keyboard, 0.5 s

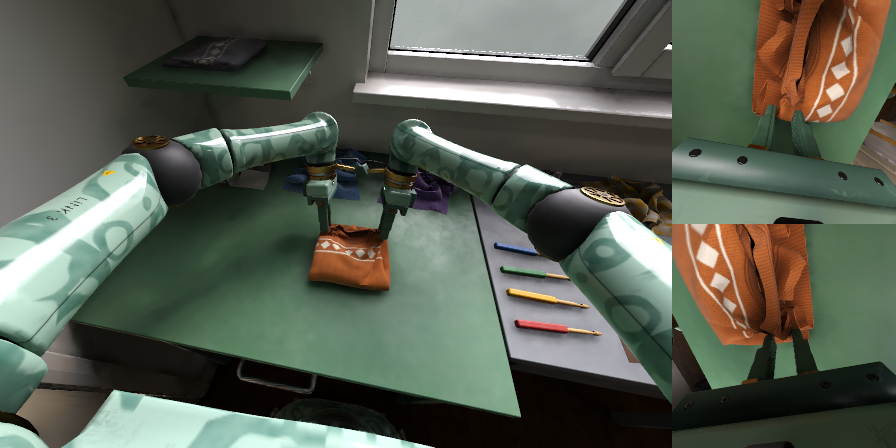R 117 468 343, -16 91 -38, 9 40 91, 22. L -26 466 362, 4 91 -42, -17 -41 -90, 22. Base. Head 8 52. Camera 1266, 0 79 61, 100 0 0

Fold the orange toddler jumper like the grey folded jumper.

R> d5 r9 w34 i9 e1 l2 L> d4 r9 w34 i10 q1 l1
